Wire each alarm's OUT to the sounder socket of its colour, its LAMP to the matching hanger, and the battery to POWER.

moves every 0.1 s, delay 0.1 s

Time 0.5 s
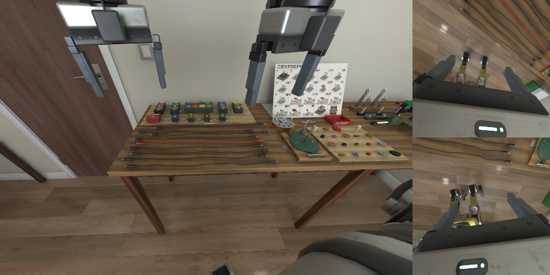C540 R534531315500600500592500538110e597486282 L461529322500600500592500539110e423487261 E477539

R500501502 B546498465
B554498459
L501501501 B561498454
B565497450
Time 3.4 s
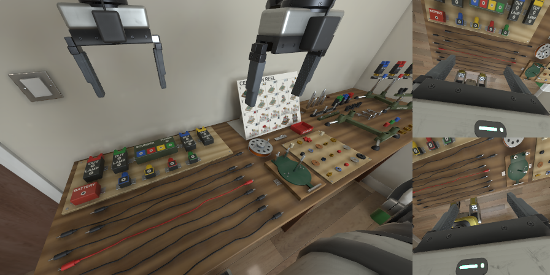C540 R534531315500600500592500538110e597486282 L461529322500600500592500539110e423487262 E477539

hold
hold
E510503
E534511
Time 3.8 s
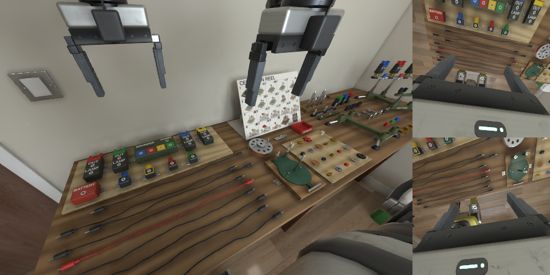C540 R534531315500600500592500538110e597486282 L461529322500600500592500538110e423487262 E477540

E563521
E582527
E580526
E556518
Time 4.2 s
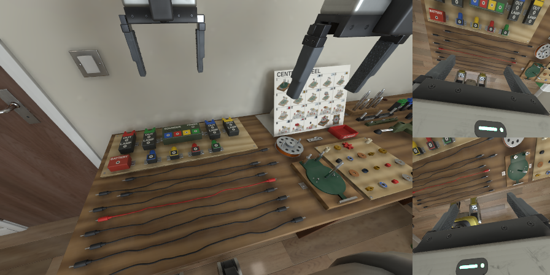C545 R554529304500600500599500514110e607484256 L486527329500600500599500514110e434485281 E491544

hold
hold
hold
hold
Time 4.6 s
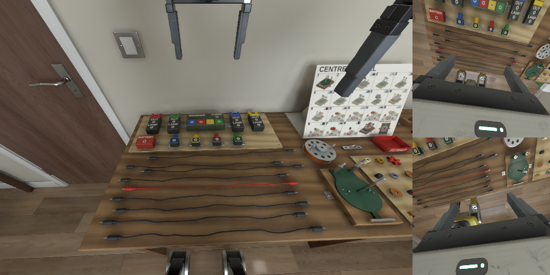C547 R565528296500600500600500499110e610483241 L501526330500600500600500500110e442484290 E500547

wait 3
L501500500
L504501499499500498500
L508503498499499496500
L512505497498498494500e498501501
L516507495497498492500e498500500
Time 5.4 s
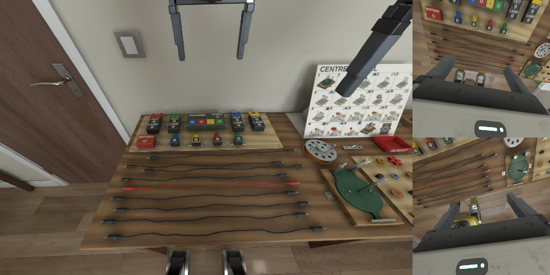C547 R565528296500600500600500499110e610483241 L502527330502600499600498500110e442485291 E500547

L521508493496497489500e498502502
L525507492495495487500e497504502
L529507490494494485500e497504503
L533506488492493484500e497504503
